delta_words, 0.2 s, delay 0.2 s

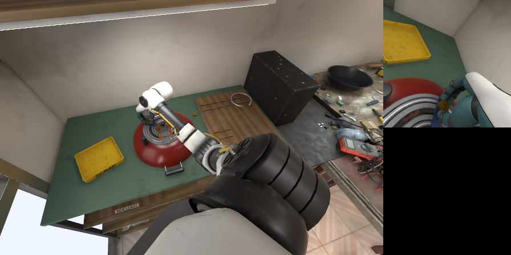R -221 602 530, 1 100 1, -95 1 32, 17, tips 16 30 124, 24 62 125, 6 61 125, -10 42 56, -22 42 51. Base. Head -51 51. Camera 732, 0 78 63, 100 0 0

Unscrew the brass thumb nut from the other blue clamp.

R right 1 tipnear 1 ccw 47 close 15t501515495i498490496m500494497r500499500l500500500 B500500500
